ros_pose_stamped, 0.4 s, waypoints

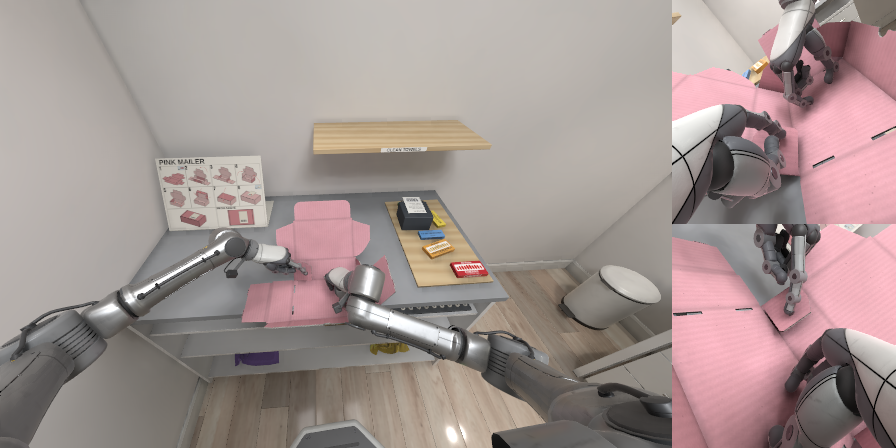R 520 -57 6, 0 1 -100, 89 46 1, 24, tips 15 23 122, 17 78 123, 7 47 80, -11 43 71. L 601 109 34, 2 -14 -99, -12 98 -15, 0, tips 27 -85 102, 32 -120 130, 5 -44 70, -11 -41 63. Base. Head -7 42. Camera 136 -10 681, 73 -9 -68, -12 -99 0
right_pose: {position: {x: 0.5198, y: -0.0569, z: 0.0061}, orientation: {x: 0.522, y: 0.853, z: 0.004, w: 0.000}}
right_gripper: {position: 0.0236}
right_thumb: {thumb_x: 0.0152, thumb_y: 0.0228, thumb_z: 0.1218}
right_index: {index_x: 0.0169, index_y: 0.0781, index_z: 0.1229}
right_middle: {middle_x: 0.0067, middle_y: 0.0472, middle_z: 0.0801}
right_ring: {ring_x: -0.0110, ring_y: 0.0433, ring_z: 0.0712}
left_pose: {position: {x: 0.6014, y: 0.1088, z: 0.0338}, orientation: {x: -0.061, y: 0.995, z: -0.073, w: 0.004}}
left_gripper: {position: 0.0000}
left_thumb: {thumb_x: 0.0272, thumb_y: -0.0854, thumb_z: 0.1018}
left_index: {index_x: 0.0317, index_y: -0.1196, index_z: 0.1303}
left_middle: {middle_x: 0.0054, middle_y: -0.0440, middle_z: 0.0697}
left_ring: {ring_x: -0.0109, ring_y: -0.0411, ring_z: 0.0630}
base: {forward: 0.0000, left: 0.0000, turn_left: 0.000}
head: {pan: -0.120, tilt: 0.739}

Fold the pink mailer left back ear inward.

right_pose: {position: {x: 0.5186, y: -0.0574, z: -0.0013}, orientation: {x: 0.521, y: 0.853, z: -0.003, w: -0.002}}
right_gripper: {position: 0.0276}
right_thumb: {thumb_x: 0.0152, thumb_y: 0.0221, thumb_z: 0.1224}
right_index: {index_x: 0.0159, index_y: 0.0833, index_z: 0.1254}
right_middle: {middle_x: 0.0066, middle_y: 0.0468, middle_z: 0.0810}
right_ring: {ring_x: -0.0108, ring_y: 0.0434, ring_z: 0.0717}
left_pose: {position: {x: 0.6063, y: 0.1031, z: 0.0294}, orientation: {x: -0.062, y: 0.995, z: -0.073, w: 0.005}}
left_thumb: {thumb_x: 0.0271, thumb_y: -0.0853, thumb_z: 0.1018}
left_index: {index_x: 0.0309, index_y: -0.1202, index_z: 0.1312}
left_middle: {middle_x: 0.0055, middle_y: -0.0439, middle_z: 0.0689}
base: {forward: 0.0001, left: 0.0000, turn_left: -0.001}
head: {pan: -0.117, tilt: 0.740}
